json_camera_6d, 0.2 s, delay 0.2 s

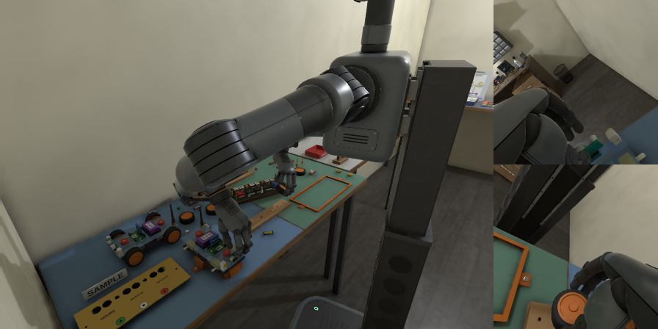R 149 92 1070, -15 92 36, 31 39 -86, 54, tips 17 11 124, 27 81 124, 6 81 125, -14 43 57. L -34 235 757, 7 92 40, -71 -24 67, 24, tips 17 -26 124, 25 -67 124, 6 -67 124, -13 -40 66. Base. Camera 632, -4 -91 -42
{"right": {"position": [0.149, 0.092, 1.070], "rotation": [0.938, 0.015, 0.347, 0.314, 0.391, -0.865], "gripper": 0.054, "thumb": [0.017, 0.011, 0.124], "index": [0.027, 0.081, 0.124], "middle": [0.006, 0.081, 0.125], "ring": [-0.014, 0.043, 0.057]}, "left": {"position": [-0.034, 0.235, 0.757], "rotation": [-0.703, 0.327, -0.632, -0.708, -0.235, 0.666], "gripper": 0.024, "thumb": [0.017, -0.026, 0.124], "index": [0.025, -0.067, 0.124], "middle": [0.006, -0.067, 0.124], "ring": [-0.013, -0.040, 0.066]}, "base": [0.000, 0.000, 0.000]}

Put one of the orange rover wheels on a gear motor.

{"right": {"position": [0.089, 0.118, 1.002], "rotation": [0.823, 0.203, 0.531, 0.441, 0.361, -0.822], "gripper": 0.037, "thumb": [0.021, 0.055, 0.110], "index": [0.025, 0.059, 0.120], "middle": [0.006, 0.060, 0.119], "ring": [-0.014, 0.043, 0.058]}, "left": {"position": [-0.034, 0.235, 0.757], "rotation": [-0.703, 0.328, -0.632, -0.708, -0.235, 0.666], "gripper": 0.024, "thumb": [0.017, -0.026, 0.123], "index": [0.025, -0.067, 0.124], "middle": [0.006, -0.067, 0.125], "ring": [-0.013, -0.040, 0.066]}, "base": [0.000, 0.000, 0.000]}
